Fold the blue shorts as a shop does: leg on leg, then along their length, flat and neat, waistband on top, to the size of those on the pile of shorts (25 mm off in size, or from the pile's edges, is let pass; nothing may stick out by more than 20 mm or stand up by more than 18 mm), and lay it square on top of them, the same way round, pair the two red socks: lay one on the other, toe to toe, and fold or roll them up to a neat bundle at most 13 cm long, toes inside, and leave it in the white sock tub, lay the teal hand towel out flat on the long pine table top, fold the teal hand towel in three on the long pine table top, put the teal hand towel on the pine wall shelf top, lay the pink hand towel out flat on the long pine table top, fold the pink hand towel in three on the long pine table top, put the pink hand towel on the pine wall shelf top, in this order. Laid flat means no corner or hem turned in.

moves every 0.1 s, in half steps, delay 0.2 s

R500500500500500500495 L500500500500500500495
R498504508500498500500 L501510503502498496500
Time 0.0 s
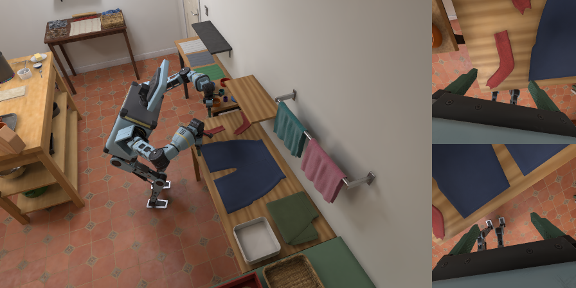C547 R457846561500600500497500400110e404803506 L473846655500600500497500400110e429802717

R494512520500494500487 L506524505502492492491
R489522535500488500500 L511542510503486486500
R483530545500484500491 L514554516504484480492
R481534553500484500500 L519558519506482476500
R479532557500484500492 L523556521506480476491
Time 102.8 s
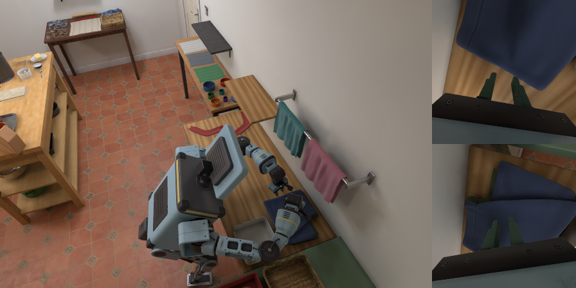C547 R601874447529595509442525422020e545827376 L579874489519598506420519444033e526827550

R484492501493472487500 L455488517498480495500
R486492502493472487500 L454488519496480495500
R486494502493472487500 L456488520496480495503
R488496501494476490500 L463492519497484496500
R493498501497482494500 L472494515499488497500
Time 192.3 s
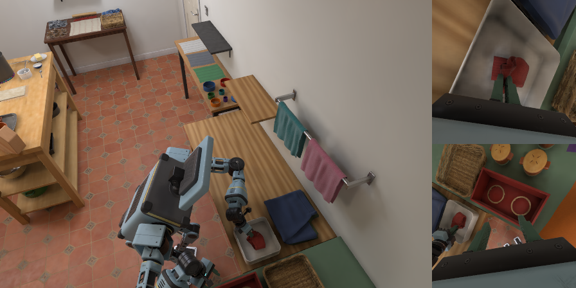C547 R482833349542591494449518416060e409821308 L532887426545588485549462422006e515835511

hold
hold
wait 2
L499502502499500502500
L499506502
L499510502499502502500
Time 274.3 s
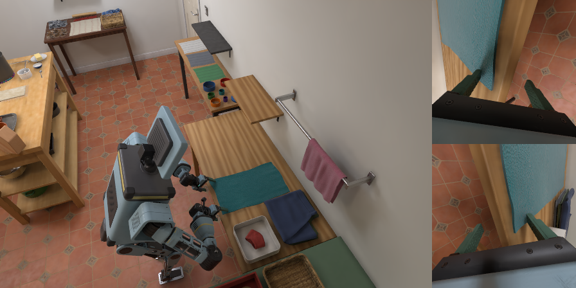C547 R490905469567570523566429523093e476854383 L472905526567571523433571477094e397865581

L502504501
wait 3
R500502500 L500502500
hold
R500502500
R500502500
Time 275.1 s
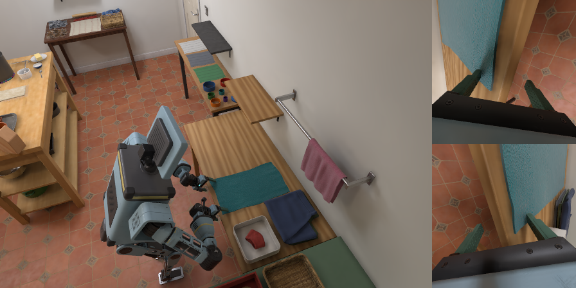C547 R491905469567570523566429523093e476854383 L472905526567570523434571477094e397865581

hold
R502502501
R502502501
R500502500
R500502500
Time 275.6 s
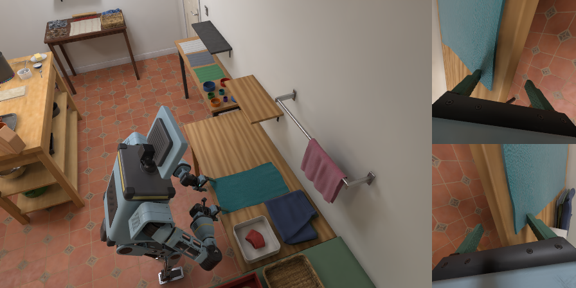C547 R491906469567570523566429523093e475854383 L472905526567570523434571477094e397865581

R500504500
hold
hold
R500504500
hold
R500500500 L500500500500500500500
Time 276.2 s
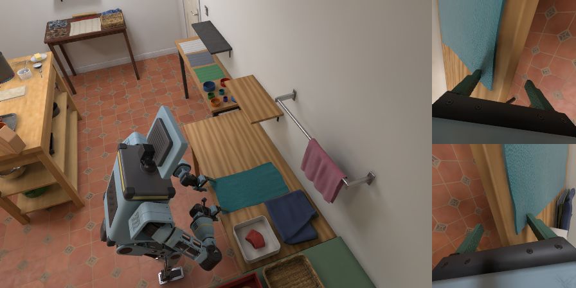C547 R491906470568570523566428523094e475854384 L472905526567570523434571477094e397865581

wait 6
R500502500 L500502500
hold
R498504499 L498502499
R495504497 L495502497
R491502495 L490502497
R487502495 L487502495
R485502494 L487502495
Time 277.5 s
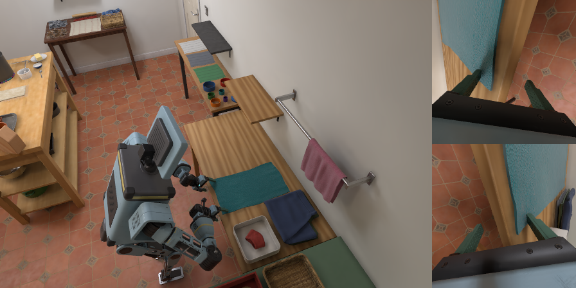C547 R490906469568570523566428523094e475854383 L471905526568570523434571477094e396866581

R482502495 L485502494
R483502493499500502500 L485502494
R485502494 L485502494
R485502494 L484502496
R482502495 L482502495
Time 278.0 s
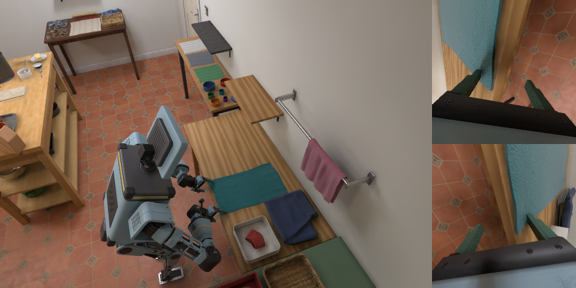C547 R486906468567570523566429523094e474856382 L467905525568570523434571477094e395867581

R483502493 L483502493
R485502494 L485502494
R487502495 L487502495
R487502495 L488502496
R490502497 L491502495
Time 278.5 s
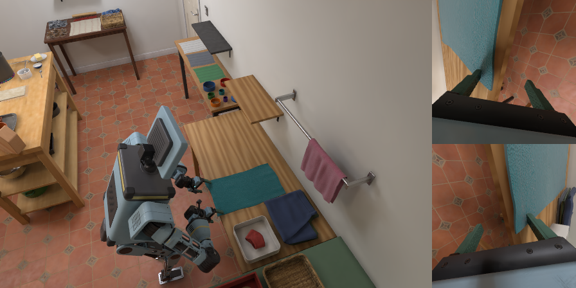C547 R482906466567570523566429523094e473857382 L463905524568570523434571477094e393867581

R494502499 L493502496
hold
hold
R498502499
hold
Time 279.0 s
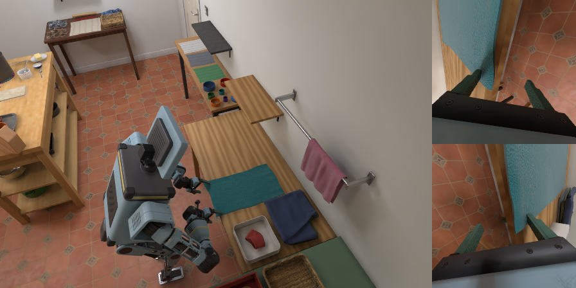C547 R481906466567570523566429523094e472857382 L462905523568570523434571477094e392868581

L500500500
R498498499499500502500 L500496500499500502500
R498492499499500502487 L501490498499500502486
R500488500503500495500 L503488499503500495500
R502488501505500487479 L504488500506500485478
R504490500505500482500e498502504 L504490500508500481500
R507492504506500480485e500502504 L505490503508500481485
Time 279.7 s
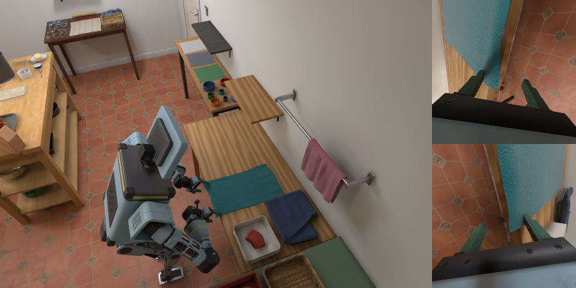C547 R481904466570567525563425522067e472858382 L462903523571566524437575478067e392868580

R509490505508500481500 L508490502508500481500
R505490503508500481484 L507490504508500481484
R506488501506500480500 L506488501506500480500e499500502
R504488500506500480490 L504488502506500480490
R504490500506500485500 L504490502506500485500
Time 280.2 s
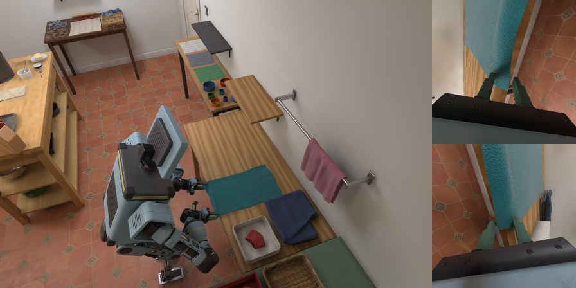C547 R483901467582550528547413516030e471859382 L464899523582549528453587484029e391869580

R504492502504500488490 L504492502504500488490
R504492502 L504492500
R502494501501500498500 L502494501501500498500
hold
hold
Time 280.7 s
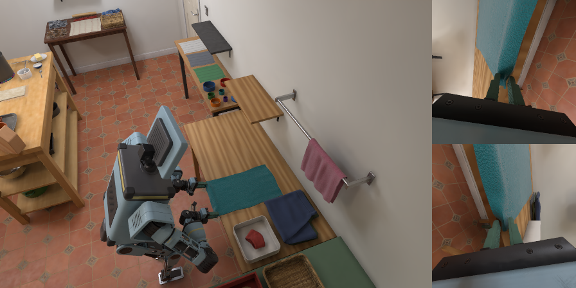C547 R483899467585543530541410514018e470860383 L465897524585543529460590486018e390869580

R500500500500500500491 L500500500500500500491
hold
hold
hold
R500500500500500500497 L500500500500500500497
hold
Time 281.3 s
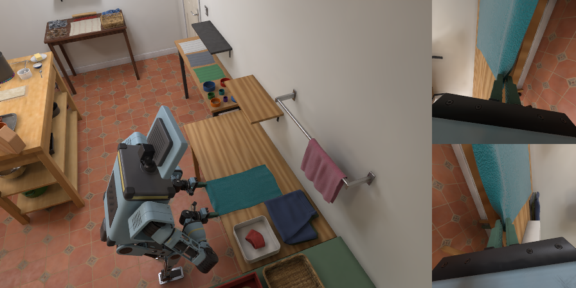C547 R483899467585543530541410514009e470860383 L465897524586543530460590486007e390869580

hold
hold
hold
R500500500500500500490
hold
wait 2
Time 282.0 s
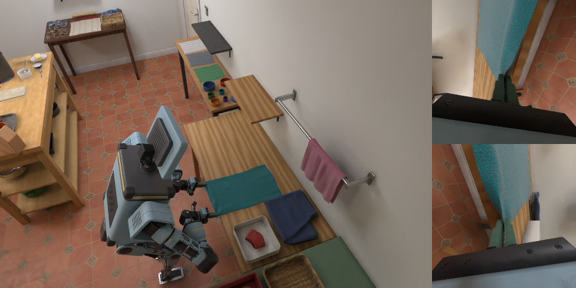C547 R483898467585543530540410514004e470860383 L465897524586543530460590486003e390869580

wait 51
R498502499
hold
hold
hold
R500492500498500504500 L500492500499500502500
R500482500499500506500 L500482500499500506500
R500474500498500508500 L500474500497500510500
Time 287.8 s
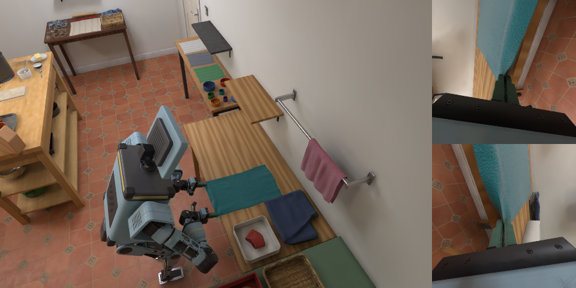C547 R483897467585544529542410515004e470860382 L464896524585544529459590486003e390869580

R502468501497500510500e515482501 L501470498497500510500
R502464501496500512500e519480503 L500466500497500510500
R502464501496500512500e516482504 L500466500496500512500
R500464500495500513500 L500466500494500515500
R500464500493500517500 L501464498493500517500
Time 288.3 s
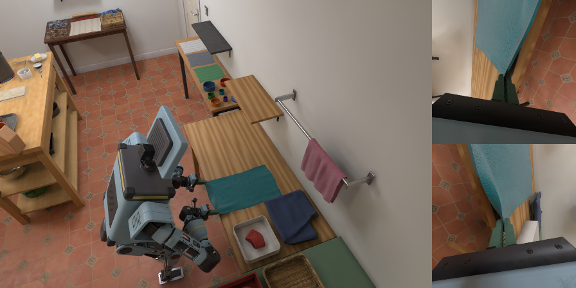C547 R483889467580553528550415517004e474855382 L464888524580553528450585483003e394867581

R500468500494500520500 L500466500493498517500
R502468501494500520500 L502466501493498517500e530484500
R502466501492500519500 L502466501492500519500
R502464501492500519500 L502466501492500519500
R500468500494500520500 L500468500494500520500
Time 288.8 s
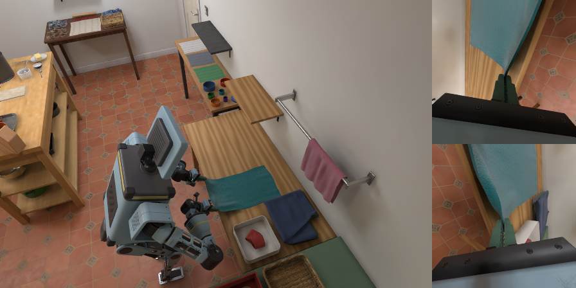C547 R484879467570567524564426522004e478850384 L465878524570567524436574478003e401863581

R500466500494500520500 L500466500494500520500
R500466500492500519500 L501466498492500519500
R502466501492500519500 L503466499492498519500e542468502
R502468501492500519500 L502466501492498519500e551438520
R502466501494500520500e520464513 L504466502492500519500e548428525
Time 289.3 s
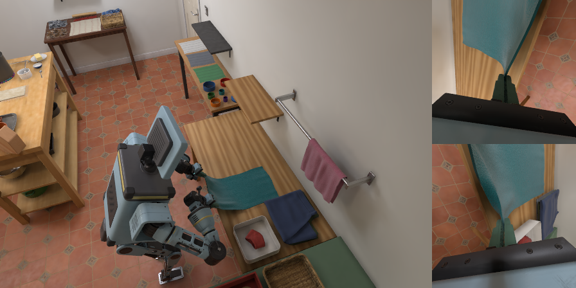C547 R484871467558579520574438526004e482844386 L465870523558579520425561474003e410859579

R500466500493500521500e524450510 L502466501494500520500e540434519
R500466500493500521500e525442509 L502464501493500521500e533442511
R500466500493500521500e521442507 L502464501492500520500e527450509
R502466501492500520500e518444505 L500466500492500520500e523454508
R502466501492500520500e515444506 L500466500492500520500e520456504
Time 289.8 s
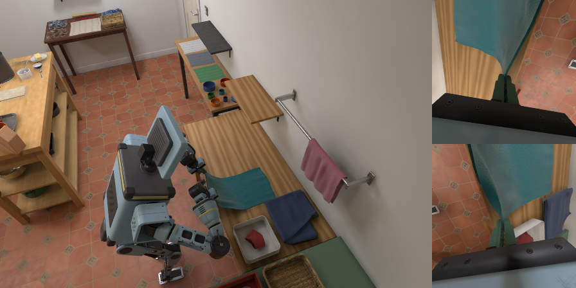C547 R484862467542589515584455529004e488831389 L465861524543589515416545471003e420842584

R500466500493500521500e512444502 L503466499492500520500e519456503
R500466500493500521500e509446500 L503466499492500520500e518454505
R500466500494500520500e508448502 L500466500492500519500e513452505
R499472502495500518500e505458503 L500472500494500515500e511460506
R502478501495500513500e504470502 L502480501496500512500e507470504
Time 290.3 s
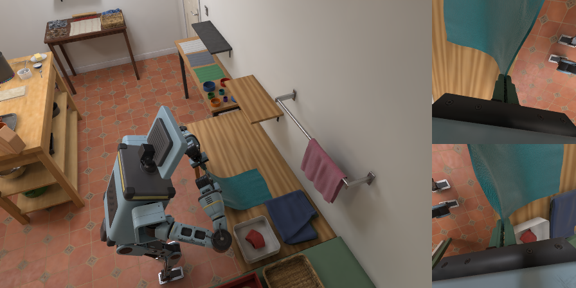C547 R485852467525596509591473531004e491816390 L466851524525596509409527469003e425829585

Re502484501 L502488501496500507500e504484502
L500496500
hold
hold
hold
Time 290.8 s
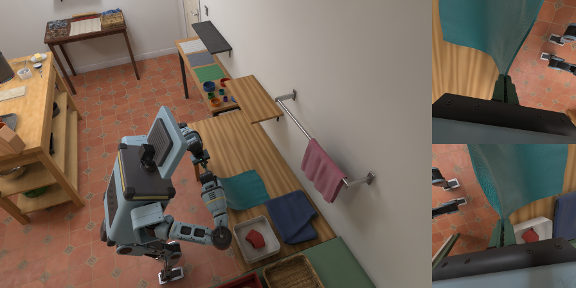C547 R485850467520598507593479532004e492812390 L466848524520598506407521468003e426825585

hold
hold
L500502500
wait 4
R500508500500500504500 L500506500500500504500e499494502
R502518501498500508500 L502514501498500508500e498490504
R504526500496498512500 L506520501496500512500e497488505
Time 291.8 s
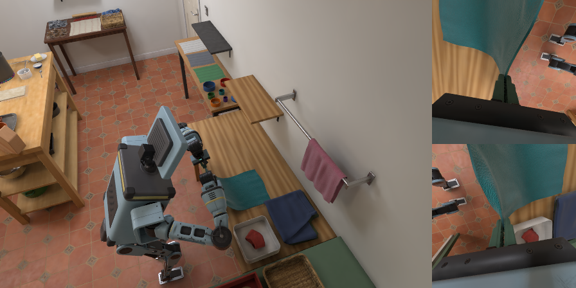C547 R485850467520598507593479532004e492813390 L466849524519598506407520468003e426825586

R506532501494498515500 L508524502495500513500e500482504
R509532500494500515500 L510524503495500513500e499480506
R511530501494500515500 L510524503494498515500e500482504
R512526502494500515500 L512522502494498515500e501482503
R512526502494500515500 L514524503494500515500e505478498
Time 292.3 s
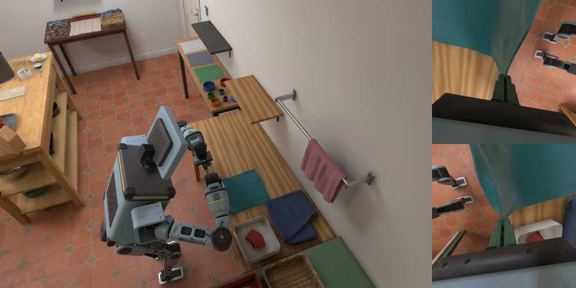C547 R486857467508600503594492533004e491817390 L468855524508600503406508468003e426821587

R514524503495500513500 L517522502495500513500e505482498
R519522503495500513500 L519520503496500512500e508492493
R520520504495500513500 L522518505494500511500
R523518503495500513500 L525518504494500511500
R525518504496500512500 L525516504496500512500
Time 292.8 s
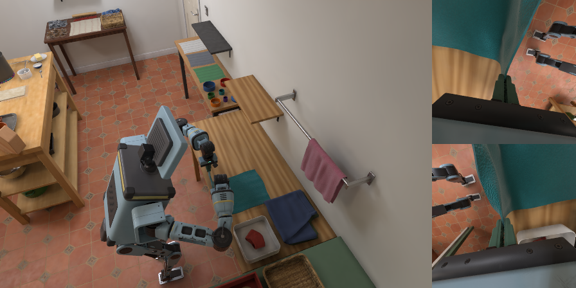C547 R491864468494600498594506533004e491820393 L472861525495600499406495467003e428818585

R525516504497500510500 L527516505496500512500
R524514506498500508500 L527516505495500509500
R526514507496500507500 L526514507497500505500
R526512507497500505500 L528512508499500506500
R527512505497500505500 L529512509499500506500
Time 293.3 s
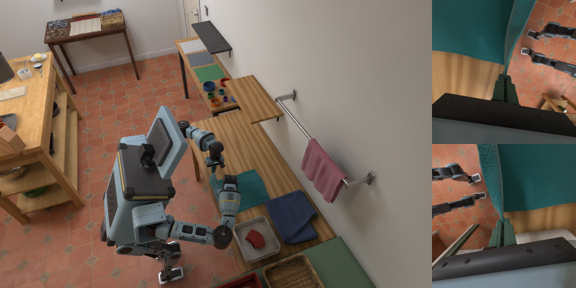C547 R497868469485599495593516532004e492822397 L479865526485599495407484468003e431820581

R527512505497500505500 L529512509498500504500
R526512507497500505500 L528512508498500504500
R526512507497500505500 L528512508497500505500
R526512507499500506500 L528514508499500506500
R526514507500500504500 L528514508500500504500
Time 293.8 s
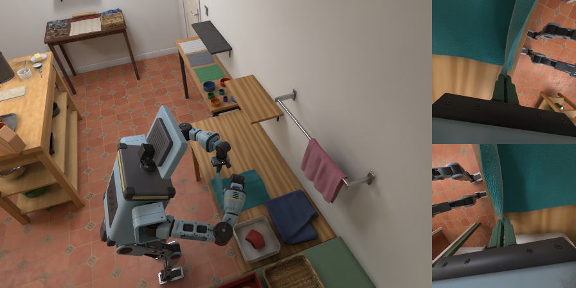C547 R505872471479597493592522532004e492823402 L488869529479598493408478468003e435821576

R524514506498500504500 L526516507498500504500
R522516505498500504500 L526518507
R522518505 L526520507499500502500
R522520505499500502500 L524520506499500502500
R522522505498500504500 L524522506499500502500
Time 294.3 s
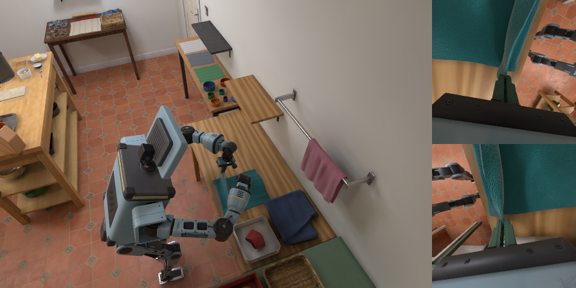C547 R511876472476597492591526532004e492824407 L495873530476597492409475468003e439822569

R521522507 L523524508501500503500
R520524506498500504500 L521524507500500504500
R518524505 L520524506
R518524505499500502500 L518526505499500502500
R516524504499500502500 L517528507
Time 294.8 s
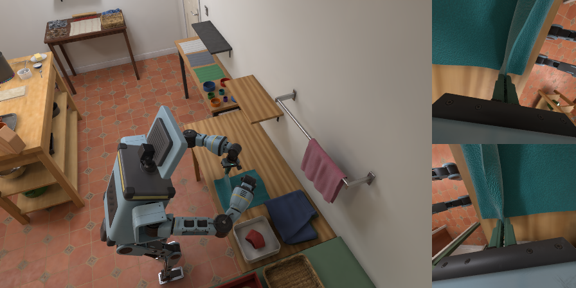C547 R518882474473596491591529531004e491826414 L501880532473596491409471469003e443824562

R513524505 L515528506
R512526504 L513528505500500500500
R512526504 L513528505
R512528504 L512530504
R509528505 L510532503
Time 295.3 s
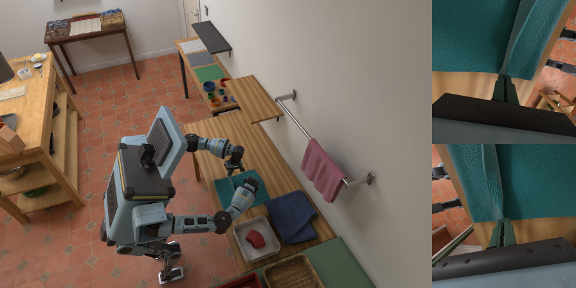C547 R521889475472596491590529531004e490828419 L505887533472596491410471469003e446826554

R505524503 L507528504
R504516502 L505520503
R502508501
hold
L500504500
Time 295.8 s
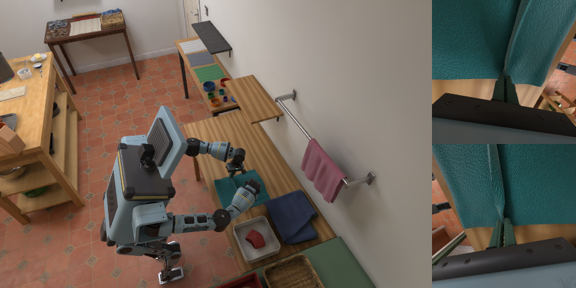C547 R523894476472596491590529531004e489830422 L507893534472596491410471469003e447828549

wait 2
R503500499 L503500499
R504498500499500502500 L504494500
R504496502 L504492502
R504496502499500502510 L504490502498500499509
R504498502500500500508 L504494502
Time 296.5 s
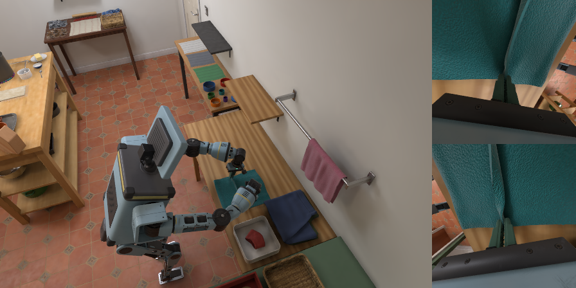C547 R524894476472596490590530531004e489830423 L508892534472596491410471469003e447827548

R505500503500500500513 L505498503500500500513
R507502504 L508502502
R510504503500498500514 L510502503500500500508
R510504503 L510504503
R507502504500500500500 L508502502
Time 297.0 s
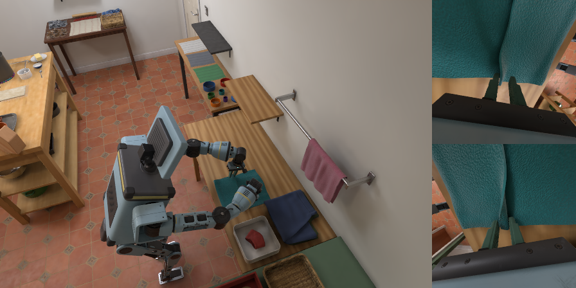C547 R525894477472595490590530532030e489830426 L510892535472596490410471469029e449826543

R508496502 L504498500
R508490502 L501496503
R505492503
R502498501500500500503 L502500501500500500503
hold
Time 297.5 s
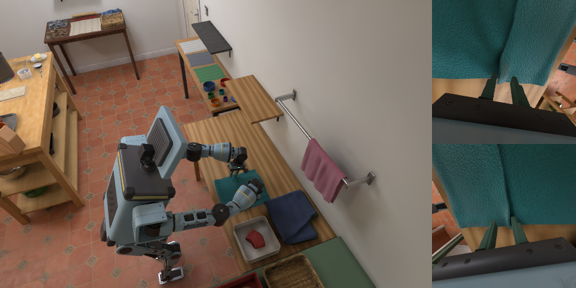C547 R527893477472595490590530532030e488828430 L511892535472596490410471469029e450824536

L501498498
hold
hold
hold
R505496503500500496500 L507498504502500496503e499502520
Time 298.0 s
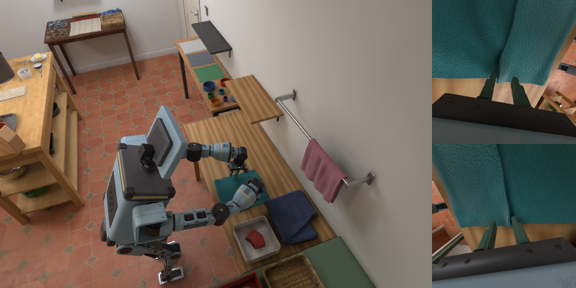C547 R527893477472595490590530532033e488828430 L511891535473596490410471469032e450824535

R512490507503500490503 L513494505504500493500e491502543
R519484508505500487500 L518488509507500488500e492498554
R522478509507502483500 L520482508506500485500
R527474509508502481500 L521478507505500482500
R527472509508500481500e510478481 L521478507506500480500
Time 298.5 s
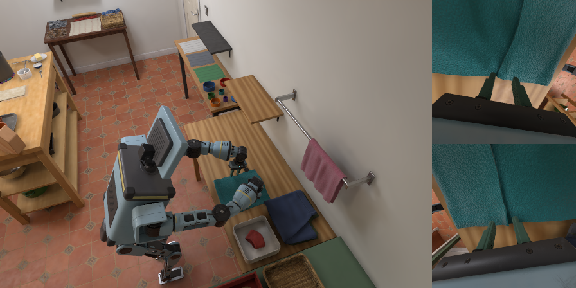C547 R532890479483598494593518532036e489827426 L515888537482598494407481468035e449823545

R523470508505500482500 L519476508508500481500
R517470507505500482500 L513474505507500483500
R510476503506500485500 L506476501506500485500
R505480503506500489500 L500480500504500488500
R502488501503500495500 L498490499
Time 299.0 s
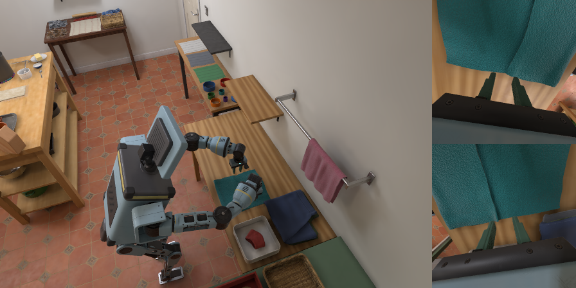C547 R536883481497600499595503532036e492822420 L519882538497600500406497467035e445821558

hold
hold
B501500500
B509500500
B523500500
B539500500
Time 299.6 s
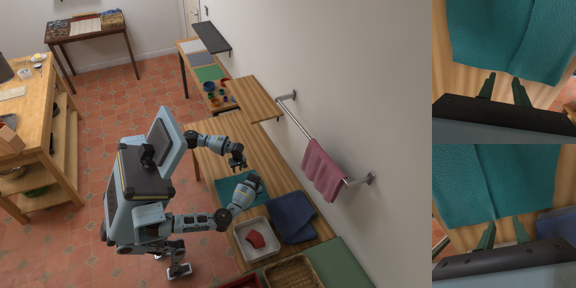C547 R537881481500600500595500532036e493822418 L519880538500600500405500467035e446821560

B550500500
B554500500
B551500500
B542500500
B527500500
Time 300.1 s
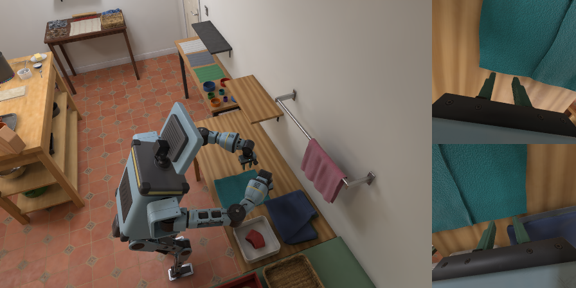C547 R560882489500600500595500532036e517822427 L541881546499600500405499467035e470821569

B511500500
hold
hold
hold
hold
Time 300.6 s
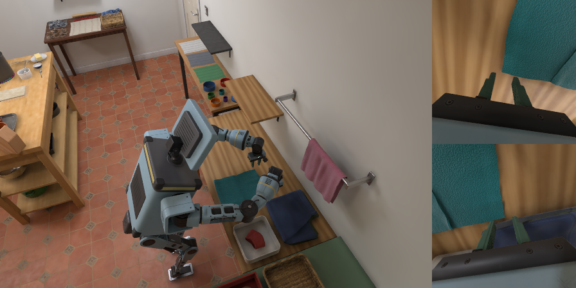C547 R568881492500600500595500533036e524822429 L550881549500600500405500467035e476821571

hold
hold
hold
R500508500 L501508498
R501518498499500502500 L501518498499500502500
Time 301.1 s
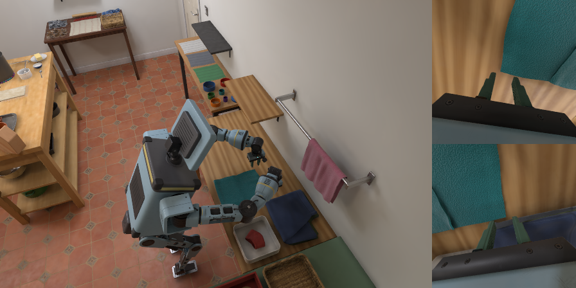C547 R568881492500600500595500532036e524822429 L550881549500600500405500467035e476821571

R499526497498500504500 L502526496498500504500
R499530497499500506500 L502528496498500504503
R500534500 L501532498498500504500
R500534500498500504500 L501532498497500505500
R500534500498500504500 L500532500
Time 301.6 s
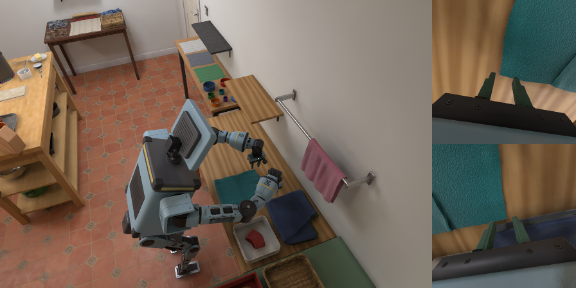C547 R568888491496600499595504532036e523825432 L550888548497600499406497467038e477824567

R500534500498500504500 L501530498499500502500
R500526500 L502526501501500503500
R500518500 L500518500
R500512500 L500510500
hold
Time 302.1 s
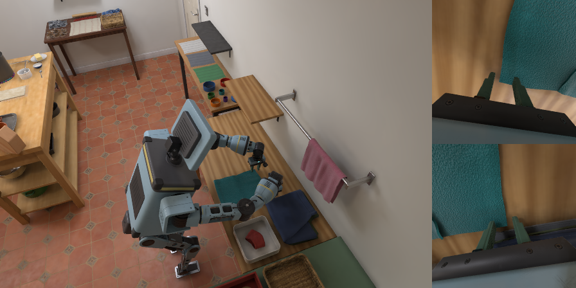C547 R568895491494600498594506532036e521829435 L551895548494600498406493467038e479827561

hold
hold
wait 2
L500498500
hold
hold
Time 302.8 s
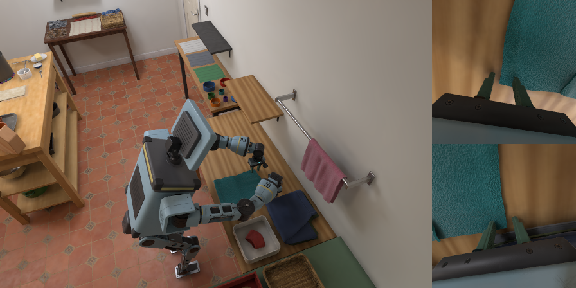C547 R568896491494600498594506532036e521829435 L551895548494600498406493467038e479827560

hold
L500502500
R500502500 L500504500
R500506500 L498506499
R498508499 L498506499
R498506499 L500506500
R500504500499500502503 L500504500
